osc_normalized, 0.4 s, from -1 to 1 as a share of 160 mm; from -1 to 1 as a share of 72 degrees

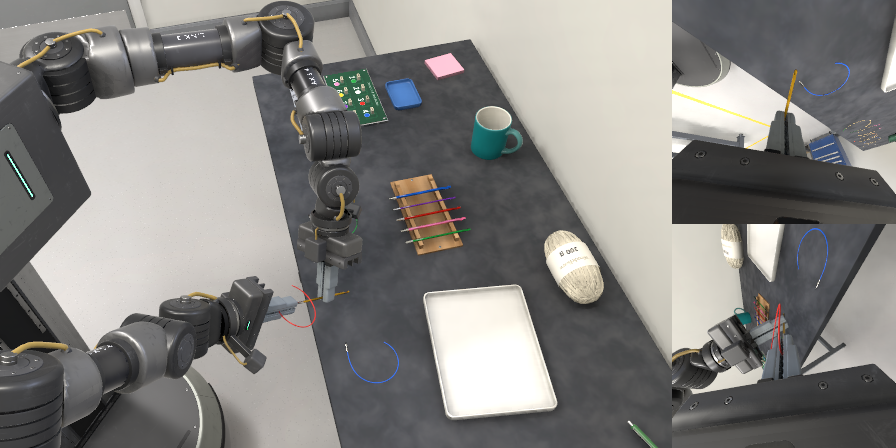R 513 165 152, 34 74 -57, -12 -57 -81, 2. L 545 241 102, 14 -49 -86, 93 -22 28, 2. Camera 857 -299 1081, -29 55 -78, 90 44 -3

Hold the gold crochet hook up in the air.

[0.004, 0.009, -0.012, 0.000, 0.000, 0.000, 1.00, -0.003, -0.002, 0.000, -0.004, -0.004, 0.002, 0.99]
